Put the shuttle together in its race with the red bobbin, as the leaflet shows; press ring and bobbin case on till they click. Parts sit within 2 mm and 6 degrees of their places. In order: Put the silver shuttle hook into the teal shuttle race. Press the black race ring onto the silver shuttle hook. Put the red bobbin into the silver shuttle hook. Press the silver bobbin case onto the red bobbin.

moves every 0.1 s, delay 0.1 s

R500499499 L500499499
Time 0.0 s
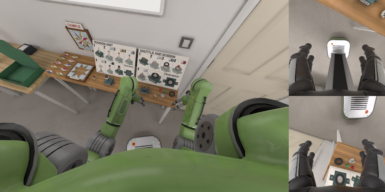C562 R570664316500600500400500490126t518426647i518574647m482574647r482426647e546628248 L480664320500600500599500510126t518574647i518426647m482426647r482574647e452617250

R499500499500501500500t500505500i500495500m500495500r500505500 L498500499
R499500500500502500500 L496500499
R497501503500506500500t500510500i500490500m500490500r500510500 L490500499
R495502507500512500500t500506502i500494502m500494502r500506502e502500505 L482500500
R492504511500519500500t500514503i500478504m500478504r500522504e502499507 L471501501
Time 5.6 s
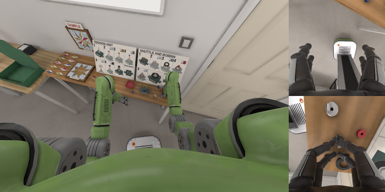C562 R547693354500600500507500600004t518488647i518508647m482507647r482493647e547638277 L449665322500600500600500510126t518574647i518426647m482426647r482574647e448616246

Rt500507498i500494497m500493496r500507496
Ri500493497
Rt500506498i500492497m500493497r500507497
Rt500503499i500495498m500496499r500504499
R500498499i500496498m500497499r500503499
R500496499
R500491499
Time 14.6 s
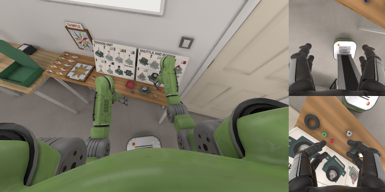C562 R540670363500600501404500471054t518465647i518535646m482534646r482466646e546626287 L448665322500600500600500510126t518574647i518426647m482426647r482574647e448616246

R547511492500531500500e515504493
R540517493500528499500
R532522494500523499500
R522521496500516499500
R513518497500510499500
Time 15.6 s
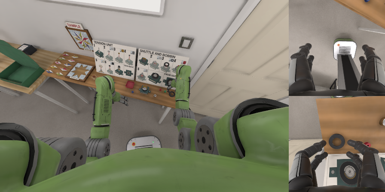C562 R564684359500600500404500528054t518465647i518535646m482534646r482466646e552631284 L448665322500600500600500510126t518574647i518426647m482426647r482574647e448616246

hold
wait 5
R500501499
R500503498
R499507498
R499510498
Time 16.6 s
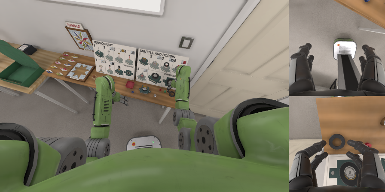C562 R564686359500600500404500528054t518465647i518535646m482534646r482466646e552632283 L448665322500600500600500510126t518574647i518426647m482426647r482574647e448616246

R499513499
R499515498
R500513498
R500509499
R500505499
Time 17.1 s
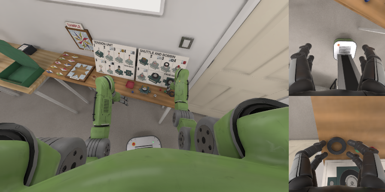C562 R564692359500600500404500528054t518465647i518535646m482534646r482466646e552633283 L448665322500600500600500510126t518574647i518426647m482426647r482574647e448616246

R500503499
hold
R500500499
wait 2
Rt500503500i500498500m500498500r500502500
Rt500508500i500492500m500492500r500508500
Rt500512500i500488500m500488500r500512500
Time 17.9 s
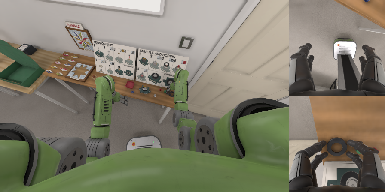C562 R564693359500600500404500528051t518467647i518534646m482534646r482466646e552633283 L448665322500600500600500510126t518574647i518426647m482426647r482574647e448616246

Rt500502500i500498500m500498500r500502500
Rt500504499i500494499m500494499r500506499
Rt500508498i500490498m500489498r500511498
Rm500488498r500511498
Rt500505499m500491498r500510498
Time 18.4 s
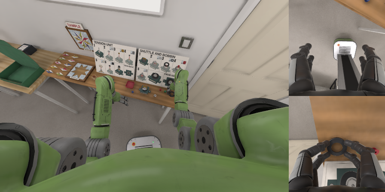C562 R564693359500600500404500528033t518477646i518526646m482526646r482474647e552633283 L448665322500600500600500510126t518574647i518426647m482426647r482574647e448616246

Rt500505498m500490497r500511497
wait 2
R500498499
R500495499
R500487499
R499480499
R497471500
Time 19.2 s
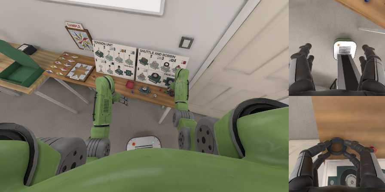C562 R564689359500600500404500528033t519477646i518526646m482525646r482474647e552633282 L448665322500600500600500510126t518574647i518426647m482426647r482574647e448616245

R494465500
R486464501
R478467503
R467476505
R459484506
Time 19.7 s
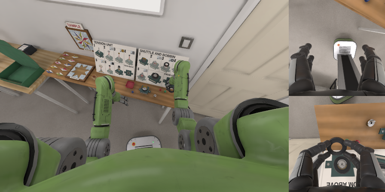C562 R555672360501600500404500528033t519477646i518526646m482525646r482474647e549628285 L448665322500600500600500510126t518574647i518426647m482426647r482574647e448616246

R453492507
R450496507
R448498507
R448499507
R448499507
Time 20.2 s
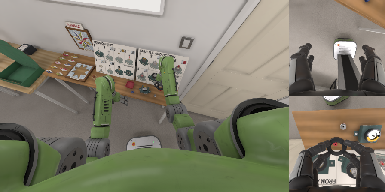C562 R528670365501600500404501528033t519476646i518526646m482525646r482474647e540626291 L448665322500600500600500510126t518574647i518426647m482426647r482574647e449616245

R449499507
R453499506
R458499506
R466499504
R476499503
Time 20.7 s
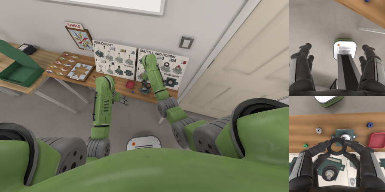C562 R505670368501600499404501528033t519476646i518526646m482525646r482474647e530623297 L449665322500600500600500510126t518574647i518426647m482426647r482574647e449616245

R486499501
R493498500
R498499499
hold
hold
hold
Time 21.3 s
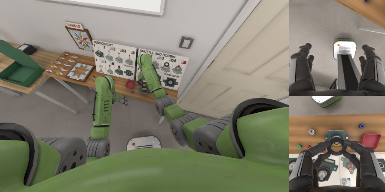C562 R500670369500600500404500528033t519476646i518526646m482525646r482474647e528622298 L449665322500600500600500510126t518574647i518426647m482426647r482574647e449616245

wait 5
R501502499
R501504499
R501509499
R501513500
R501517500
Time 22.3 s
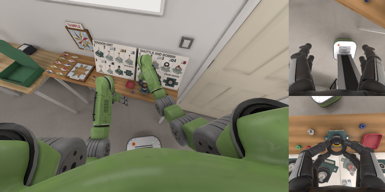C562 R500673369500600500404500528033t519476646i518526646m482525646r482474647e528623298 L449665322500600500600500510126t518574647i518426647m482426647r482574647e449616245

R500518500
R500516499
R501511498
R501507499
R501504499
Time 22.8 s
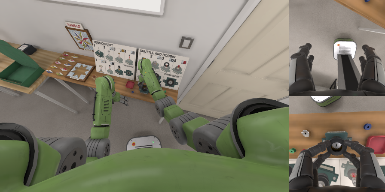C562 R500681369500600500404501528033t519476646i518526646m482525646r482474647e528625297 L449665321500600500600500510126t518574647i518426647m482426647r482574647e449616245

hold
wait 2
R501502499t500507498i500488497m500488497r500513496
R501504499t500512496i500482494m500482494r500520493
R501508499t500513496i500481494m500480494r500521493
R501511499500500500500i500480493
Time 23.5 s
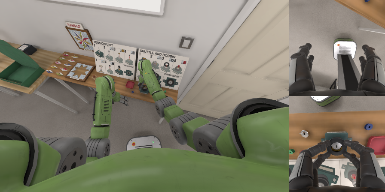C562 R500682370500600500404500528033t519477646i518526646m482525646r482474647e528625298 L449665322500600500600500510126t518574647i518426647m482426647r482574647e449616246

R501513499
R501514499
R501514499
hold
R502511499
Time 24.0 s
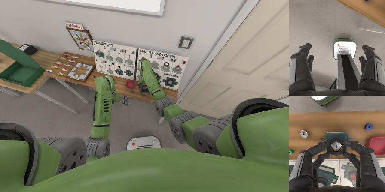C562 R500683371500600501404500528033t519476646i518525646m482524646r482473647e528625300 L448665323500600500600500510126t518574647i518426647m482426647r482574647e448616247

R502509499
R502504499
R502500499
R501499499
R501497499
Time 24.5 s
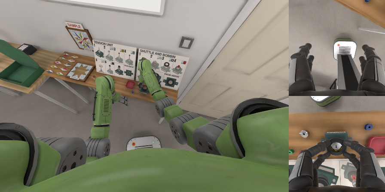C562 R500682369500600500404500528033t519476646i518525646m482524646r482473647e528625298 L449665322500600500600500510126t518574647i518426647m482426647r482574647e449616246

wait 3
Rt499511497i500483495m500483495r500519494
Rt499504498i500492497m500492497r500510497
Rt499496500i500502499m500502499r500499499
Rt499492501i500505500m500506500r500495500
Rt499492501i500506501m500507501
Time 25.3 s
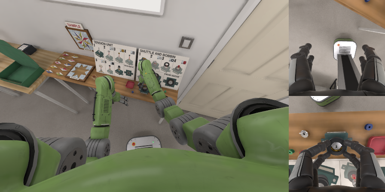C562 R500682369500600500404500528035t519475646i518526646m482525646r482474646e528625297 L449665321500600500600500510126t518574647i518426647m482426647r482574647e449616245

Rm500505501
Rt500499500i500502500
hold
hold
hold
R501498498
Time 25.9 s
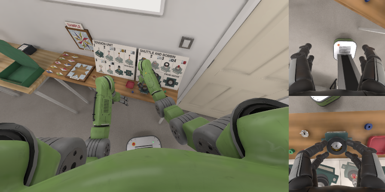C562 R500682369500600500404500528047t518469647i518531646m482531647r482469647e528625297 L449665322500600500600500510126t518574647i518426647m482426647r482574647e449616245

R501495498
R503491499500496500500
R505487500500492500500t500503500i500497500m500497500r500503500
R510486500500485500500t500505500i500495500m500495500r500505500
R513487500500479500500t500507500i500493500m500492500r500508500
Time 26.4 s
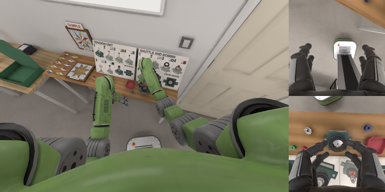C562 R503677369500600500401500516042t518471647i518529646m482529647r482471647e529624297 L449665322500600500600500510126t518574647i518426647m482426647r482574647e449616245

R517491500500473500500i500489500m500490500r500510500
R520495501500469500500t500505500i500495500m500495500r500505500
R522499501500466500500t500505500i500495500m500495500r500505500
R521501501500465500500t500502499m500497499r500502499
R522503500500466500500t500505498i500491497m500490497r500509497
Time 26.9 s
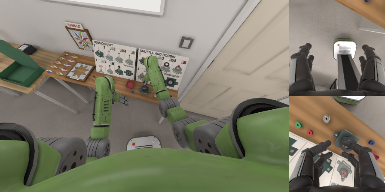C562 R513675370499600500408500460025t518480646i518520646m482519647r482480647e534624296 L449665322500600500600500510126t518574647i518426647m482426647r482574647e449616245

R523504501500466500500t500501500i500498500m500498500r500502500
R524505501500466499500t500506499i500493498m500493498r500508498
R526506501500466499500t500499501i500503501m500504501r500497501
R526509501500469500500t500499501i500503501r500497501
R526510501500472500500
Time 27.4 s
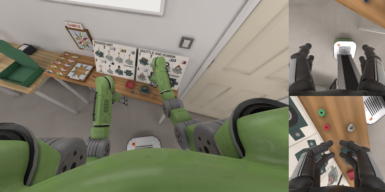C562 R526678371500600500448500414019t518482646i518517646m482516646r482484646e539624296 L449665322500600500600500510126t518574647i518426647m482426647r482574647e449616245

R522510500500478500500m500502501
R517508500501485500500
R511506500501491500500
R506503500
R502500499500499499500
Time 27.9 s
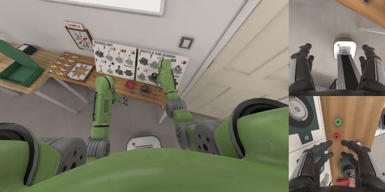C562 R534683372499600500472500404021t518481647i518518646m482519647r482482646e542625295 L448665322500600500600500510126t518574647i518426647m482426647r482574647e448616245

hold
hold
hold
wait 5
R500501499
R500503499
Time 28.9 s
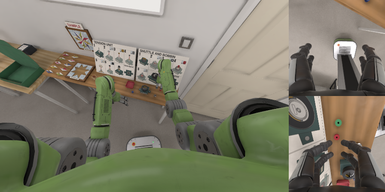C562 R534683372500600500472500404021t518481647i518518646m482519647r482482646e542625295 L448665322500600500600500510126t518574647i518426647m482426647r482574647e448616245

R500507499
R500511499
R500514499
R501515498
R500513499
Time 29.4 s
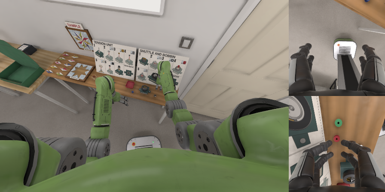C562 R534688372500600500472500404021t518481647i518518646m482518647r482482646e542626295 L448665322500600500600500510126t518574647i518426647m482426647r482574647e448616245

R500510499
R500505499
R500503498
R500501499
hold
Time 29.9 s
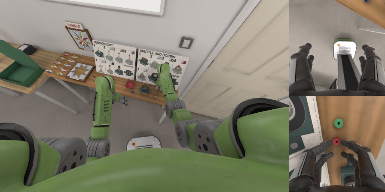C562 R534693372500600500472500404021t518481647i518518646m482518647r482482646e542627295 L448665322500600500600500510126t518574647i518426647m482426647r482574647e448616245

hold
hold
Rt500505500i500496500m500495500r500504500
hold
Rt500505500i500495500m500495500r500504500
Rt500505500i500495500m500495500r500504500
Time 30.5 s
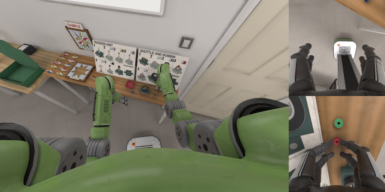C562 R534693372500600500472500404013t518486647i518515647m482514647r482486646e542627295 L448665322500600500600500510126t518574647i518426647m482426647r482574647e448616245

Rt500501500i500500501m500495500r500504500
Ri500501500m500495500r500505500
Rm500495500r500505500
Rm500495500r500505500
Rm500496500r500505500
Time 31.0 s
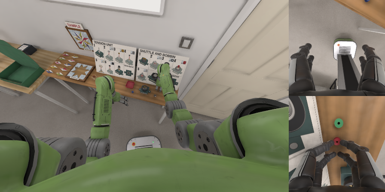C562 R534693372500600500472500404013t518486647i518515647m482507647r482492647e542627295 L448665322500600500600500510126t518574647i518426647m482426647r482574647e448616245

Rt500503499i500496499m500497499r500502499
Rt500506498i500492497m500494496r500506497
hold
Rt500505498i500493498m500494497
hold
hold
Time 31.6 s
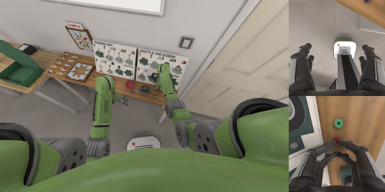C562 R534692372500600500472500404005t518491645i518512646m482506646r482493646e542627295 L448665322500600500600500510126t518574647i518426647m482426647r482574647e449616246

R500498499
R500495499
R500487499
R500480499
R497471499500502500500
